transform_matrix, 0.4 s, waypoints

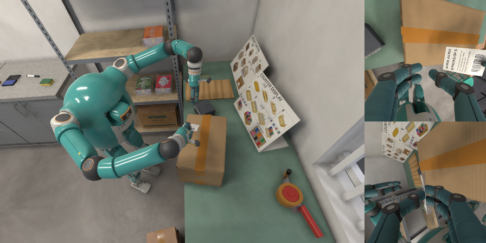R 573 -12 314, -6 81 -59, 5 -59 -81, 0, tips 0 -7 144, 12 5 146, -12 5 145. L 526 165 325, 8 -31 -95, 23 -92 32, 12, tips 0 15 145, 12 -14 146, -12 -14 147. Base. Camera 812 -464 1015, -32 54 -78, 91 42 -9
right matrix: 0.997 0.048 -0.065 0.573 0.081 -0.586 0.807 -0.012 0.001 -0.809 -0.588 0.314; gripper: 0.000; thumb: 0.000 -0.007 0.144; index: 0.012 0.005 0.146; middle: -0.012 0.005 0.145
left matrix: 0.971 0.228 0.076 0.526 0.240 -0.920 -0.309 0.165 0.000 0.318 -0.948 0.325; gripper: 0.012; thumb: 0.000 0.015 0.145; index: 0.012 -0.014 0.146; middle: -0.012 -0.014 0.147
base: 0.000 0.000 0.000

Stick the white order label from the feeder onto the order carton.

right matrix: 0.997 0.050 -0.063 0.572 0.080 -0.558 0.826 -0.008 0.006 -0.829 -0.560 0.268; thumb: 0.000 0.016 0.130; index: 0.012 -0.011 0.137; middle: -0.012 -0.014 0.136
left matrix: 0.971 0.230 0.070 0.540 0.241 -0.930 -0.279 0.130 0.001 0.288 -0.958 0.291; middle: -0.012 -0.013 0.146
